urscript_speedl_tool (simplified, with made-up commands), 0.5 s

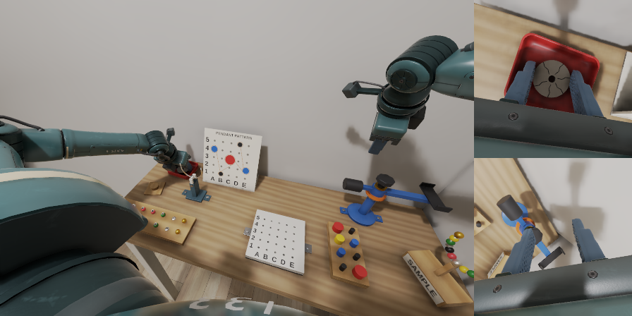R 342 248 378, 33 87 37, 43 -49 76, 50. L -215 492 551, 11 87 48, 97 1 -24, 46. Base. Head 33 39. Camera 513, 0 63 78, 100 0 0

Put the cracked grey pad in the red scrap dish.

right: speedl(in_tool([0.000, 0.000, 0.000, 0.00, 0.00, 0.00]), a=5)
right: rq_move(139)
left: speedl(in_tool([-0.001, 0.000, 0.002, 0.00, 0.00, 0.00]), a=5)
left: rq_move(113)
set_base([0.000, 0.000, 0.000])
set_head([0.00, 0.00])
